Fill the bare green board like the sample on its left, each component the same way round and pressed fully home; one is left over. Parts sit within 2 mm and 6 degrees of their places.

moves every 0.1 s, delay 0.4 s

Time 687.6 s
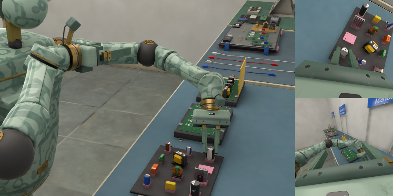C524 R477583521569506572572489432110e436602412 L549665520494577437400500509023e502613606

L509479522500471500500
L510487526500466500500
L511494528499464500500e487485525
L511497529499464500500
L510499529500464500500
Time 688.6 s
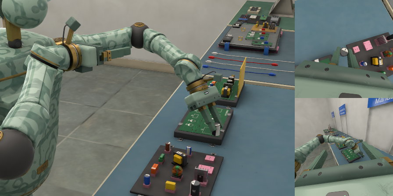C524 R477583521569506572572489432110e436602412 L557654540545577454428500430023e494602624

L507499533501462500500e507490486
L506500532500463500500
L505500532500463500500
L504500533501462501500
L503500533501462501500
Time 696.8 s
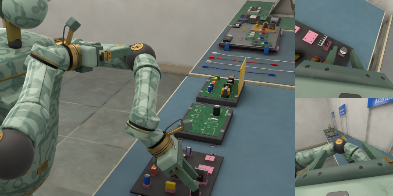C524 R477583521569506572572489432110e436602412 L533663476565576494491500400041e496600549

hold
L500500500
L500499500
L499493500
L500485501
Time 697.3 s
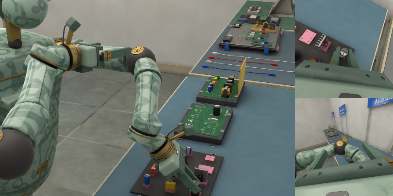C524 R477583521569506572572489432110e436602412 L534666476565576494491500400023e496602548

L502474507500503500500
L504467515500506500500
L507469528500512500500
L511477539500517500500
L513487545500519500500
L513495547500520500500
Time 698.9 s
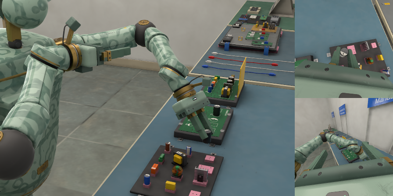C524 R477583521569506572572489432110e436602412 L548651523546576453429500430023e498597615

L510503549500522500500
L510502549500521500500
L510503549500521500500
L510505548501522499500
L509509545501520499500
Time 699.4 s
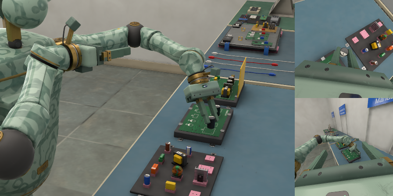C524 R477583521569506572572489432110e436602412 L554652549525576440408500462023e489603632

L508511538500517500500
L505513525500511500500
L502512511501506500500
L499508503
hold
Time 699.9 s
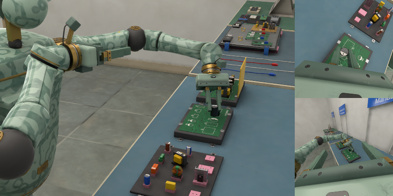C524 R477583521569506572572489432110e436602412 L560655575501575434400500498023e490607630

hold
hold
L500501500
L500504500501500499500
L500505499
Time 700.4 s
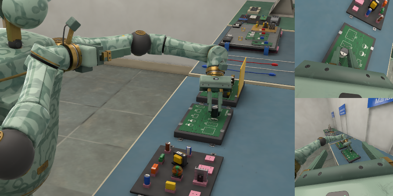C524 R477583521569506572572489432110e436602412 L562660582494576435400500509023e494609625

L500506500
L500508500
L500511500
L500513500
L500515500
L500514500
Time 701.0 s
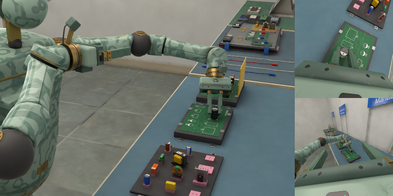C524 R477583521569506572572489432110e436602412 L562662582494576435400500509023e494610625

L500513500
L500509500
L500505500
L500501500
L500498500
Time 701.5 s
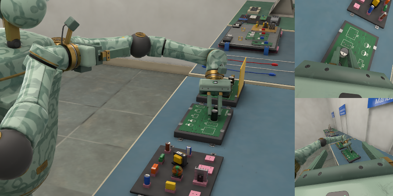C524 R477583521569506572572489432110e436602412 L562663582495575434400501509023e494611624

hold
L500497500
hold
hold
L500497500500500500510
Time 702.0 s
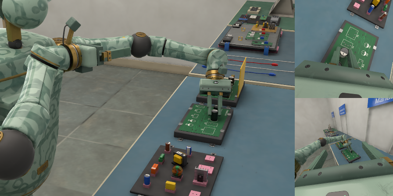C524 R477583521569506572572489432110e436602412 L562663582494576435400500509023e494611625

L500497500500500500508
hold
hold
L499498501
L499492503
L500484506
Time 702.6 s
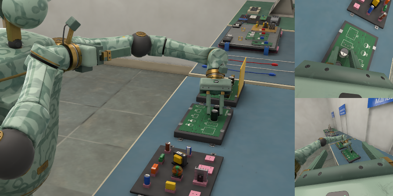C524 R477583521569506572572489432110e436602412 L562662582494576435400500509031e494610624

L500476509
L496474501500501500500e497485504
L489478483500503500500
L483486467500504500514
L480495458500504500500
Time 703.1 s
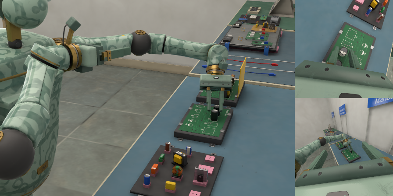C524 R477583521569506572572489432110e436602412 L562658583494576436400500509031e494609625

L479500455500504500500
L479502453500504500500
L479502453500504500500
L479503453500504500500
L479502453500504500500e507497488
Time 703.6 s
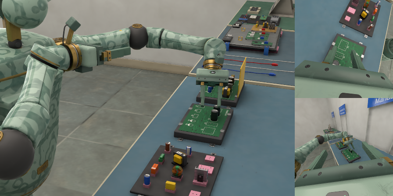C524 R477583521569506572572489432110e436602412 L555650570491577436401500515045e492604628

L479502453500504500500
L479502454500504500500
L479503454500504500500
L479502454500504500500
L479502454500504500500
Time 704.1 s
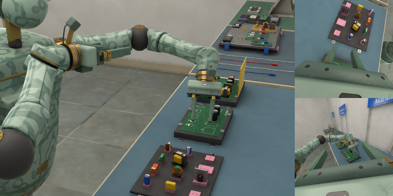C524 R477583521569506572572489432110e436602412 L544652545486577438402500522045e494604624

L479503454500503500500
L479504454500503500500e510497471
L481505456500504500500
L483506460500503499500
L486507469500502499500
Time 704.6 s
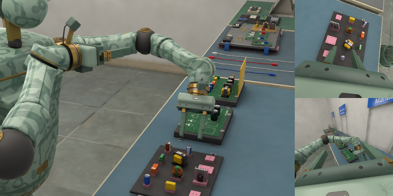C524 R477583521569506572572489432110e436602412 L532653520482578440404500529045e499604613

L491507481
L496506491499501500500
hold
hold
hold
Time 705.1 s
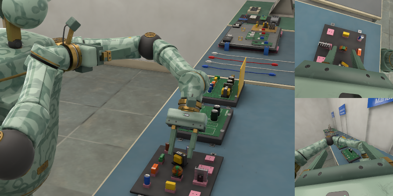C524 R477583521569506572572489432110e436602412 L523657500479578441406500534045e504604597

hold
L499503499
L499507498
L498513496
L497516495
L497515495
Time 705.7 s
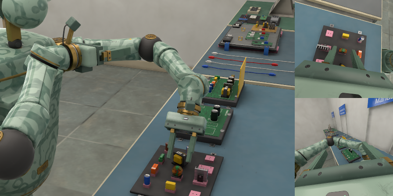C524 R477583521569506572572489432110e436602412 L523658498478578441406500535045e504605596

L498509496
L499504498
L499501500501500500460
L499500501500500500460
L500499500500500500472
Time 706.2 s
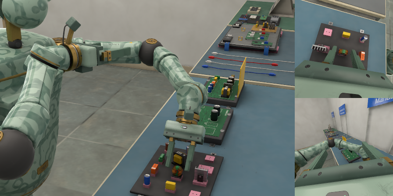C524 R477583521569506572572489432110e436602412 L522665496478578441406500535045e504609594

L500499500
L499498500
L499493500
L500485502500499500500
L503474507500497500500
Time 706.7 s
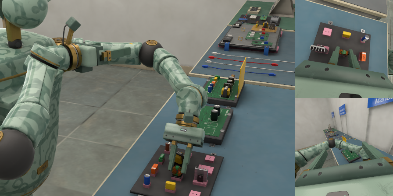C524 R477583521569506572572489432110e436602412 L522666496478578441406500535027e504610593

L507465515500494500500
L512467527500488500500
L517474538500483500500
L521483546500481500500
L522490548500480500500e484492541
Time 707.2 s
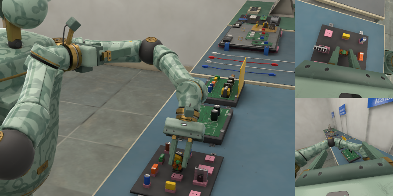C524 R477583521569506572572490432110e436602412 L522660497479578441405500533027e504606595

L522496549500479500500e482494539
L523498550500479500500e481497536
L523498550500479500500
L523499550500479500500
L523498550500479500500
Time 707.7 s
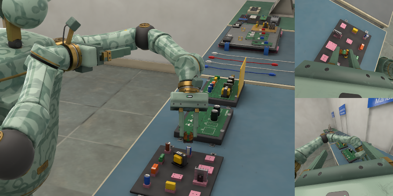C524 R477583521569506572572489432110e436602412 L532648517498578437400500503027e498599615

L522498551501479500500
L522498551501479500500
L522498551501479500500
L522498552500478500500
L522498552500478499500e483501516
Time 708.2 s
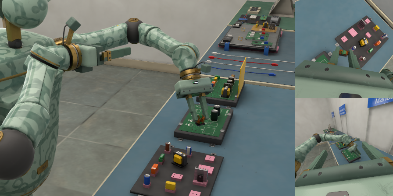C524 R477583521569506572572489432110e436602412 L545647543522577441406500465027e488599633

L522498552501479499500
L522498552501479500500
L522499552500479500500
L521501551500479500500
L518509546501481500500
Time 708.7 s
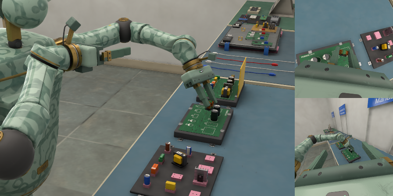C524 R477583521569506572572489432110e436602412 L557647571544577454428500431027e478601643

L514518537501485500500
L508524521501491500500
L502526507
L499522500500500499500
L499516499
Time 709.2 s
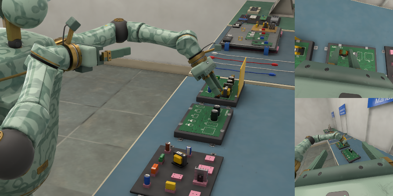C524 R477583521569506572572489432110e436602412 L569648598557578473458500409027e474603647

L499508499
hold
hold
L500499500
hold
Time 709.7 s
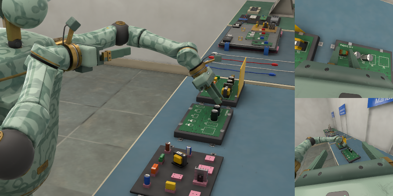C524 R477583521569506572572489432110e436602412 L571660603559577478465500406027e474606647

L500500500
L500501500
L500503501499500500500
L500505501
L500506501
L499508500
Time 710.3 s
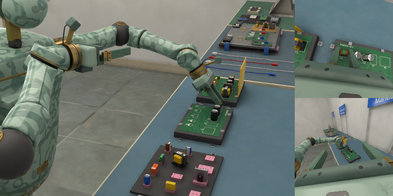C524 R477583521569506572572489432110e436602412 L571661603559577478465500406027e474606646

L499511500
L500511500e503498498
L499514500
L499515500
L499514501
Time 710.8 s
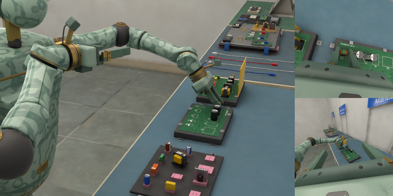C524 R477583521569506572572489432110e436602412 L571663603560577477465499406027e475607646

L499509501
L499505501
L499501500
L500498500
L500497500
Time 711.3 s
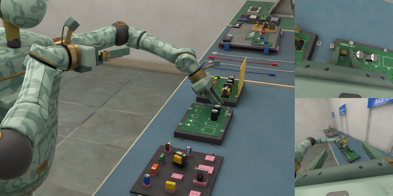C524 R477583521569506572572489432110e436602412 L571664603561576477465499406027e474606646

hold
hold
L500497500500500499510
L500497500500500499508
hold
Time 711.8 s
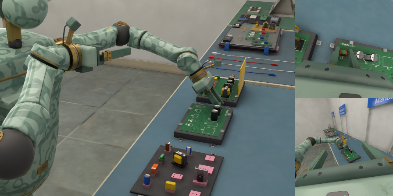C524 R477583521569506572572489432110e436602412 L571664603559577477465499406027e475606646

hold
L498497501
L496491501
L493482502
L490474503
L487471499
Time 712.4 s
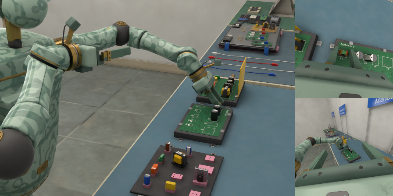C524 R477583521569506572572489432110e436602412 L572663603560577477465499406035e475606646

L483473490500502501500
L480480476500504501515
L478491462500505501500
L477499453500506500500
L477503450500506500500
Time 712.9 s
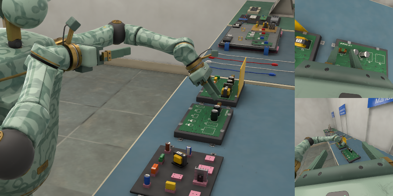C524 R477583521569506572572489432110e436602412 L567653604560577477465499406035e470605649

L477504449500507501500e514492491
L477504449500507501500
L477504450500507500500
L476504450500506500500
L476503450500506501500
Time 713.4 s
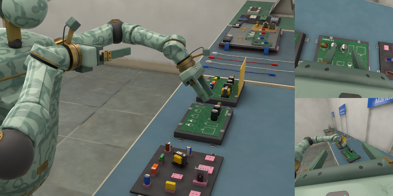C524 R477583521569506572572489432110e436602412 L556649585557577472457500410050e471604649

L476504450500507501500e523490476
L477504450500507500500
L477503450500507500500
L477504450500507500500
L477505450500507500500e523494464
